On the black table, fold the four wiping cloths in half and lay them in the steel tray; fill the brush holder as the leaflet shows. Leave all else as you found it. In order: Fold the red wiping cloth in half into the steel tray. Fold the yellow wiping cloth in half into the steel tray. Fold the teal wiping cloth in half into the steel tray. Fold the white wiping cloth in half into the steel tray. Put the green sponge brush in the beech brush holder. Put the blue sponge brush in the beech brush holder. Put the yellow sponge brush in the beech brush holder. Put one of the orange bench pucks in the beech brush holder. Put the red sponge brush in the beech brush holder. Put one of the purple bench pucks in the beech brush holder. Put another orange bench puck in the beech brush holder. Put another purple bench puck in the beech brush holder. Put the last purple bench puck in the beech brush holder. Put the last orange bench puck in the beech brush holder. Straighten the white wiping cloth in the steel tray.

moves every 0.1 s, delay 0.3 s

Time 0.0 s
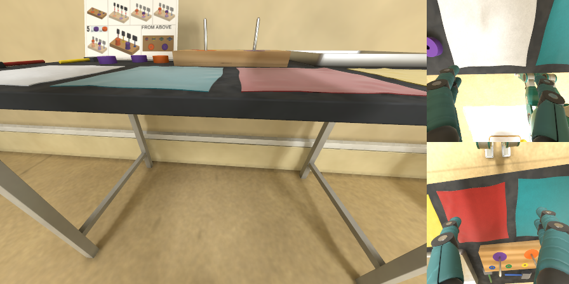C534 R520474314500600499402500518126t500425646i512574647m488574647e589428288 L406480318499600500598501483126t500575645i512426647m488426647e380413249 E510534

hold
R500498500 L500498500
R500492500e499504504 L500492500e496498500
R500485499501500500500e498503505 L500485500e493494500
R500479499e497496504 L500480500501500500500e493489500
R500475499e496491502 L500475499e493487500
R500471500e495486500 L500471500e494486500
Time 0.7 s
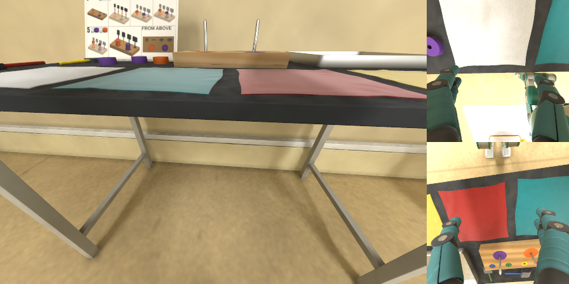C534 R519472307500600499401500517126t500425646i512574647m488574647e587429283 L404478310499600500599501484126t500575645i512426647m488426647e378413241 E510534

R499476500e496485499 L500477500500500500500e494487501
R500480500501500500500e497484497 L501481500e493488501
R500480500e497483496 L500480500501500500500e493488501
R500478499e496482495 L500478499e493489501
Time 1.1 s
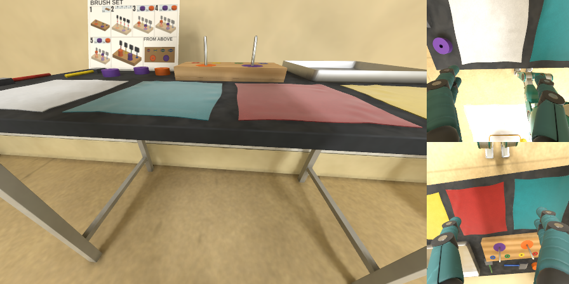C534 R518469314500600500402500518126t500425646i512574647m488574647e585434290 L404475319499600501598501482126t500575645i512426647m488426647e374417250 E510534

R500480499e496482495 L500480499e492491503
R500479499501500499500e496481493 L501480500e490496506
R499479500e496480492 L501480500500501500500e487506510
R499480500e496481491 L500480499500500500500e482527517
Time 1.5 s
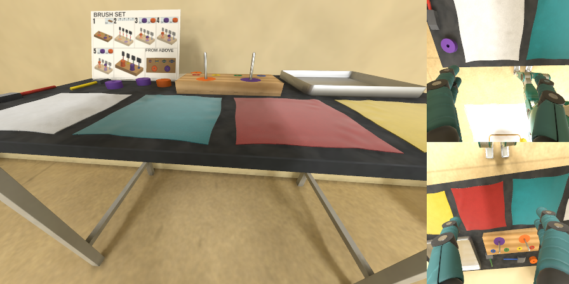C533 R520468310500600501402500517126t500425646i512574647m488574647e586434284 L406474313499600502599501483126t500575645i512426647m488426647e373420245 E510534

R500481500e495483490 L500481499e485541524
R500481500e494484488 L501482501e494531522
R500486501499500500500e493486487 L502486502e502513516
R501492502498500501500e492490486 L503491501498501501500e505504510
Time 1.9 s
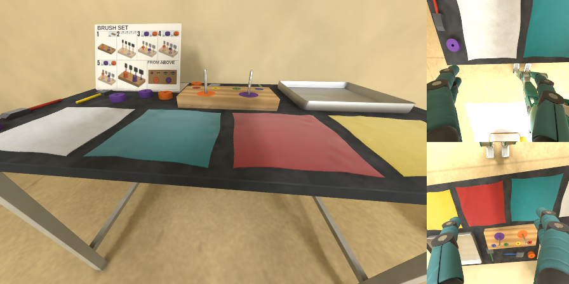C534 R519473309501600502401501517126t500425646i512574647m488574647e583441282 L405479312500600503599501484126t500575645i512426647m488426647e367438249 E510534

R501501502e494502492 L502500501497501501500e505503508
R500504503499500500500e496507498 L501503502
R500506502 L500505502
hold
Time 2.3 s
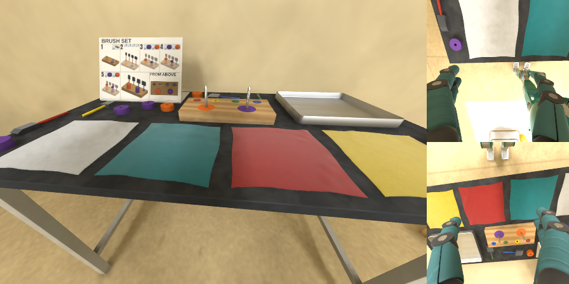C534 R520483310500600500401500517126t500425646i512574647m488574647e581451276 L405489313500600502599501483126t500575645i512426647m488426647e367462256 E510534

hold
hold
E495492
E482473
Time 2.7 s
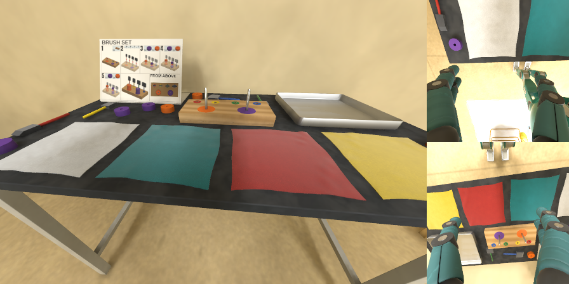C534 R520484308500600499401501516126t500425646i512574647m488574647e579452274 L405490311499600500599501484126t500575645i512426647m488426647e368461254 E510534

E467451
E461443
E470456
hold
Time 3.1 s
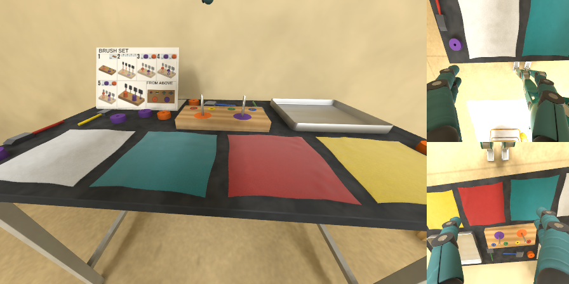C532 R518485309500600499401501514126t500425646i512574647m488574647e578452275 L403491309499600500599501486126t500575645i512426647m488426647e367462251 E507531

hold
hold
hold
hold
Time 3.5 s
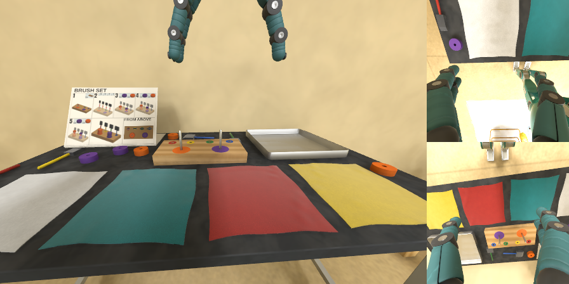C520 R506487310501600499400501499126t500425646i512574647m488574647e571454286 L393493293499600500600501501126t500575645i512426647m488426647e366464230 E500520

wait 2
R500506501499500500500e499511505 L500506501499500500500e499502502
R500518503498500500500e499528514 L500517502498500500500e498506502
R500528503497500500500e499541521 L500526502497500500500e496509500
R500527502e502537520 L499526501499499500500e496505494
R501522499e505525516 L497522498501499499500e498494486
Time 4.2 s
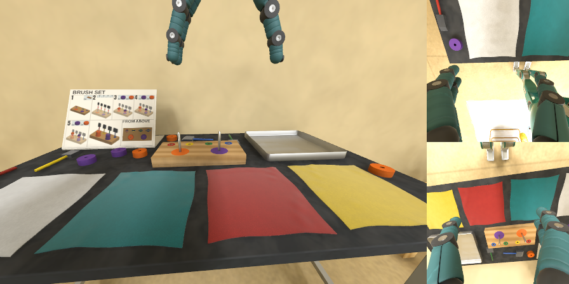C520 R506489312500600499400500501126t500425646i512574647m488574647e571458287 L393496296499600500600501499126t500575645i512426647m488426647e365467235 E500520

R501517497e504519513 L498519496e504480482
R500515497501500500500e502518511 L500515498501501500500e516459481
R500513499502500500500e501516509 L500512500502500500500e521461484
R501510499e501514508 L500510500502499500500e518481488
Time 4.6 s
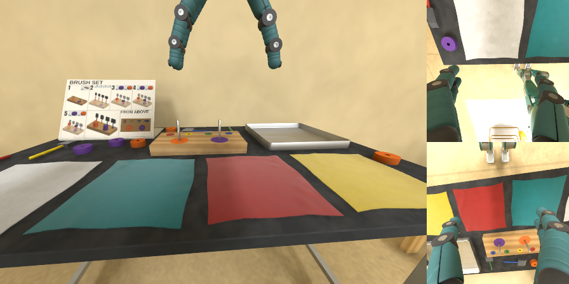C520 R504491311500600496400500499126t500425646i512574647m488574647e569462295 L390496294499600497600501502126t500575645i512426647m488426647e363457229 E500520

R500504498501500500500e499510506 L499504499502500500500e512496491
R499498498501500500500e499502502 L499499499e505500494
L499497499501500500500e500500497
Le499500500
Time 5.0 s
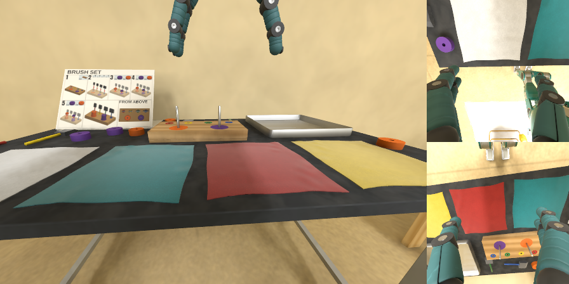C520 R507484312500600498400500501126t500425646i512574647m488574647e573457301 L394490296499600499600501500126t500575645i512426647m488426647e373431225 E500520

hold
hold
R503503502500497500500t500507500i500493500m500493500 L508502503500496500500t500492500i500508500m500508500
R507505503500493500500t500512500i500488500m500488500e509498498 L517504505500493500500t500488500i500512500m500512500
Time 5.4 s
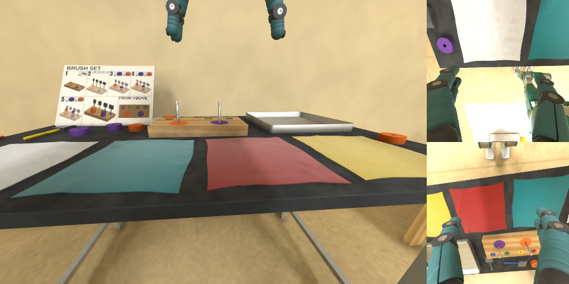C520 R505480310500600499400500501126t500425646i512574647m488574647e571454300 L392486295499600500600501500126t500575645i512426647m488426647e371428223 E500520

R508506504500492500500t500511500i500489500m500489500e512495497 L520505505500492500500t500489500i500512500m500512500
R508505503500492500500t500509499i500490499m500490499e510497498 L519505504499492499500t500491500i500511500m500511500e484540522
R508505503500492500500t500507500i500489500m500489500e509499498 L520505505499492499500t500493500i500511500m500511500e481559533
R507505504500492500500t500506500i500489500m500489500e508498498 L521504508500492500500t500494500i500511500m500511500
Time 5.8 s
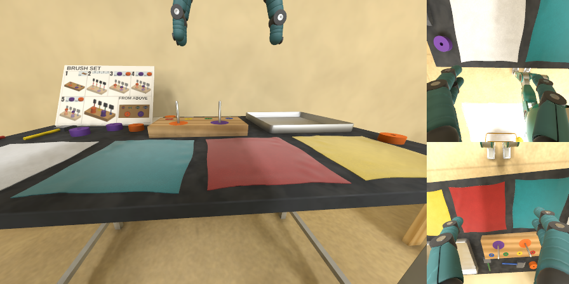C520 R507482312500600499400500494114t500434646i512565647m488565647e574453299 L396488296499600500600501506114t500566646i512435647m488435647e369432228 E500520

R510506505500490500500t500506500i500488500m500488500e513496496 L528504509500490501500t500494500i500511500m500511500
R514509506500486500500t500506500i500489500m500489500e516495495 L536506510500487501500t500494500i500511500m500511500e506530542
R516509507500484500500t500507500i500489500m500489500e517494494 L540506511500485501500t500493500i500511500m500511500e511514540
R516510506500484500500t500508500i500495500m500495500e518495493 L540508511500484500500t500492500i500510500m500510500e515507538
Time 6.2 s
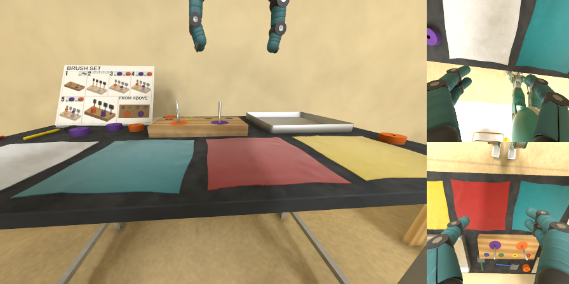C520 R510484313500600499401500483096t500442646i512554647m488554647e577453298 L403489298500600500598500517095t500558646i512446647m488446647e364450238 E500520

R516509506500484500500t500509500i500495500m500495500e517494493 L540507511500484500500t500491500i500505500m500505500e516502533
R515509507500484500500t500509500i500496500m500496500e516494493 L540507510500483500500t500491500i500504500m500504500e518497531
R515510507500484500500t500509500i500496500m500496500e515494493 L539507510500483500500t500491500e519495529
R516510506500483500500t500503500i500495500m500495500e514499494 L539507511500484499500t500498499i500506499m500506499e521497529
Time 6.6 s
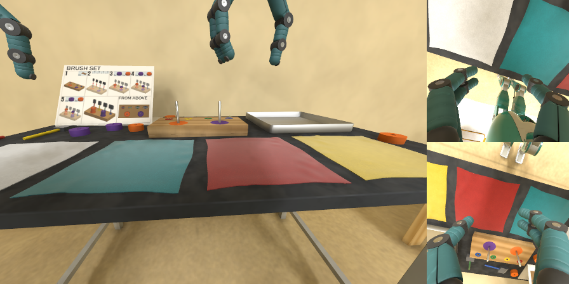C520 R516488315501600499408500462076t500449646i512542647m488542647e584450296 L419492303499600500592501539075t500551646i512459647m488459647e369459256 E500520

R516509506500483500500i500498500m500498500e513504495 L539507511500484499500t500500499i500501500m500501500e523498529
R516510507500484500500t500505499i500496499m500496499 L539508511501484500500t500496499i500503499m500503499e524499528
R516510507500484500500t500516497i500489498m500489498 L539508511501483500500t500497500i500498500m500498500e527500528
R516510507500484500500t500502500i500501500m500501500 L539507510500483500500
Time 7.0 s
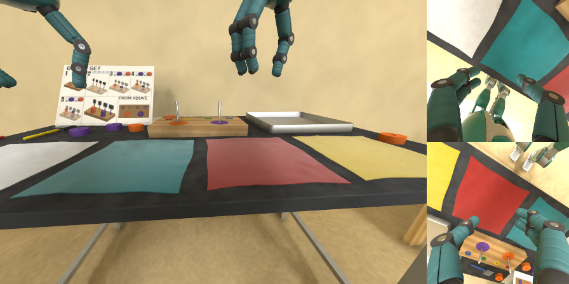C520 R523492318501600499420500440063t500459646i512538647m488538647e591449293 L437495307499600500580501560061t500541646i512463647m488463647e377458270 E500520

R515509507501484500500 L539507510500484500500
R516509507501484500500t500493501 L538508510501484500500
R516509507500484500500 L539508510501484500500
R516510506500484500500 L539507511501484499500
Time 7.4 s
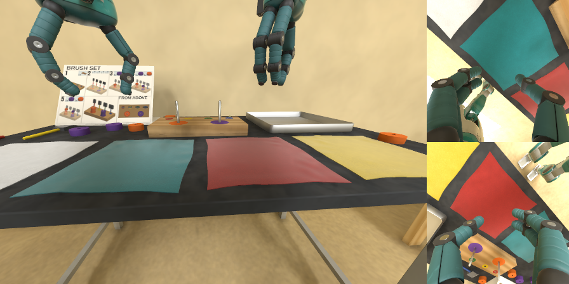C520 R530496321500600499438499422046t500468644i512531646m488531646e596452291 L454498312499600499562501578058t500539645i512464646m488464646e390458283 E500520

R515510506500484500500 L539507511501484499500
R515510507500484500500 L538508510501484500500
R516509507500484500500 L538508510501484500500
R516510507501484500500e509502494 L538508510500484500500
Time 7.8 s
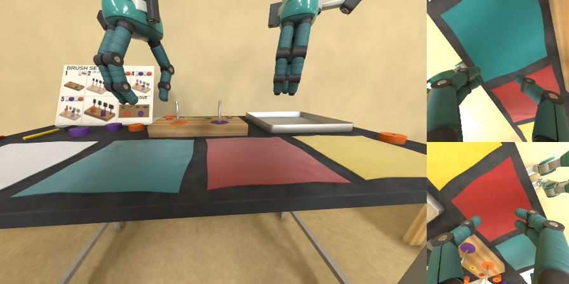C520 R537500324500600500458500409059t500461645i512537647m488537647e601455289 L471502317500600500541500591059t500539645i512463646m488463646e404460293 E500520

R515510507501484500500 L538508510500484499500
R514512506500485499500 L536510510501485499500
R512517505500487499500 L530515509501487500500
R510521504500489500500 L525520507501490500500
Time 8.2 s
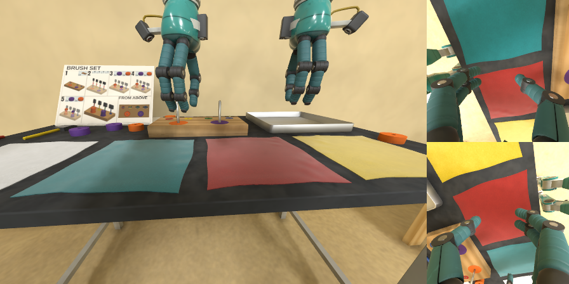C520 R545505327500600500485500401059t500461645i512537647m488537647e606457285 L490505322500600499515501599059t500539645i512463646m488463646e424461300 E500520

R507528503500493500500 L517527504501493500500
R504534502500496500500 L509533502501496499500
R501532501 L504532501500498499500
R500524500 L502525501
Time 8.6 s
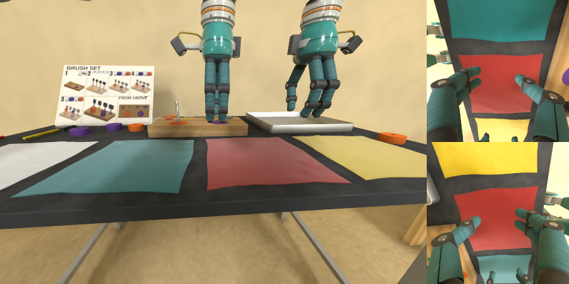C520 R550512329500600500502500400059t500461645i512537647m488537647e608461284 L502512326500600500498500600059t500539645i512463646m488463646e434464301 E500520

R500514500 L500514500
hold
L500500500
hold
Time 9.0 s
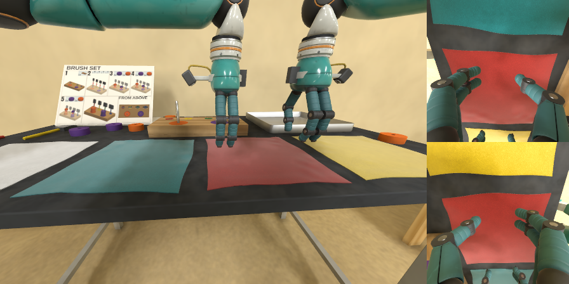C520 R551524330500600500506500400059t500461645i512537647m488537647e609467284 L505524327500600500493500600059t500539645i512463646m488463646e436471301 E500520

R500500500
R500502500 L499503501
R500505501 L499506502
R500510502500499500500 L499509503
R500513503 L499512503
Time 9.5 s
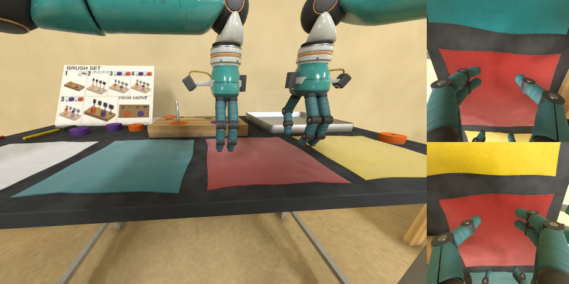C520 R551526330500600500506500400059t500461645i512537647m488537647e609468284 L505526327500600500493500600059t500539645i512463646m488463646e436472301 E500520

R500512502 L499511503
R500508502501500501500 L500508502
R500504501 L500505501501500501500
R500501500500500500500
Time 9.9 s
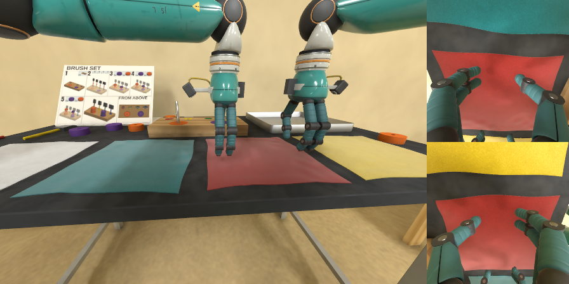C520 R551530330500600500507500400059t500461645i512537647m488537647e609469284 L504530328500600500493500600059t500539645i512463646m488463646e436474301 E500520

R500500500
hold
hold
R500501500 L500501500
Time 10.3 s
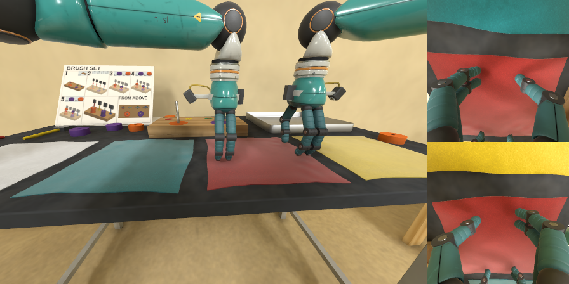C520 R551532331500600500507500400059t500461645i512537647m488537647e609471284 L504532328500600501493499600059t500539645i512463646m488463646e436475301 E500520

R500503500 L500502500
R500504500 L500504500
R500503500 L500504500
R500503500 L500503500
R500504500 L500503500
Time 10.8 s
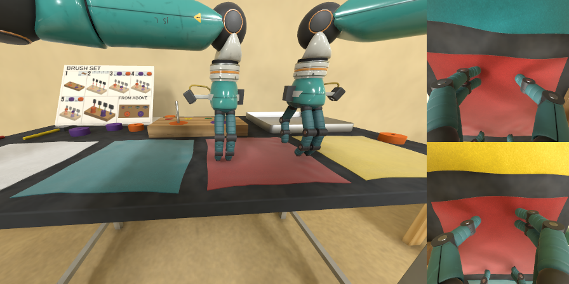C520 R551533331500600500507500400059t500461645i512537647m488537647e609471284 L504532328500600501493499600059t500539645i512463646m488463646e436475301 E500520

hold
hold
hold
L500503500500500500500m500499501
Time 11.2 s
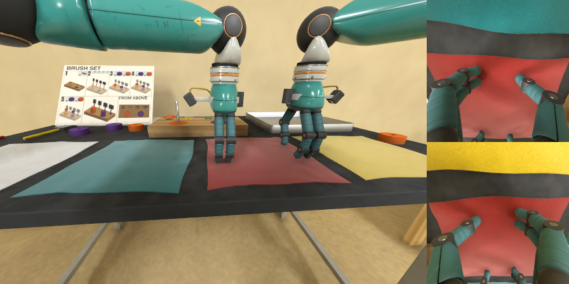C520 R551534331500600500507500400059t500461645i512537647m488537647e609472284 L504533328500600501493499600059t500539645i512463646m488463646e436475301 E500520

R500502500499500500500 L500503500498500500500
R500503501 Li500499501
R500504501499500500500 L500503500499500500500
R500503500
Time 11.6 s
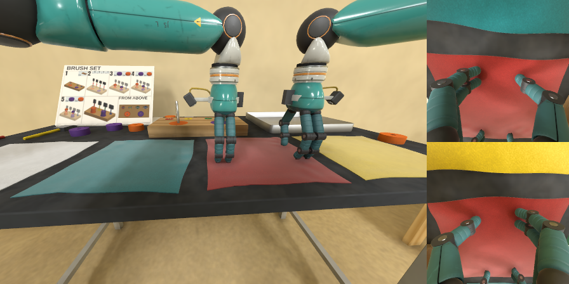C520 R551534331500600500507500400059t500461645i512537647m488537647e609472284 L504533328500600499493501600059t500539645i512463646m488463646e436475301 E500520

R500504500
R500504500
Li500498500m500498500
hold
Lt500499500
